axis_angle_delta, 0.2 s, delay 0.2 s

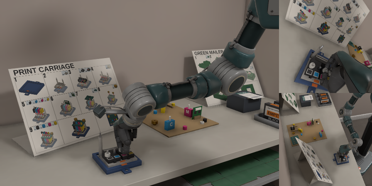R 454 -19 36, 0 0 -100, 72 -69 0, 4, tips 17 32 107, 18 60 108, 6 44 68, -10 41 61, -22 40 55. Base. Camera 53 692 445, 42 -87 -26, -90 -44 1

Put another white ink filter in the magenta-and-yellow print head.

position: -0.1 0.0 -0.4; rotation: 0.99 0.09 -0.06 0.1; gripper: 0.1; thumb: 0.1 0.1 -0.1; index: 0.0 -0.4 -0.2; middle: 0.0 0.0 0.0; ring: 0.0 0.0 0.0; little: 0.0 0.0 0.0
base: 0.0 0.0 0.0
